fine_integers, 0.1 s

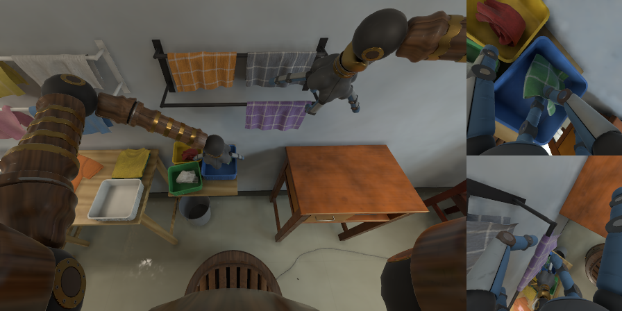R 631 -271 465, 50 1 -86, -82 33 -47, 44, tips 0 -31 179, 146 0 157, 0 32 179, -146 0 158. L 645 73 76, 42 1 -91, 91 1 42, 0, tips 0 10 182, 122 0 175, 0 -10 184, -120 0 176. Base. Head 0 54. Camera 110 -2 860, 58 0 -82, 0 -100 0
63086,-27055,46533,-15543,21794,-4060,4351,0,-3146,17893,14630,2,15710,25,3165,17896,-14581,1,15750,64520,7272,7571,19685,20026,4479,0,0,971,18178,12183,0,17495,-38,-983,18369,-12037,2,17567,0,0,0,-17,9512

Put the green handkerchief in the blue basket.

63070,-27059,46534,-15542,21793,-4064,4352,0,-3140,17895,14725,2,15657,25,3180,17864,-14609,1,15725,63203,7391,7097,19750,20086,4401,0,0,-719,17211,12148,0,17514,-42,1480,17051,-11945,2,17623,1,-1,0,-20,9510
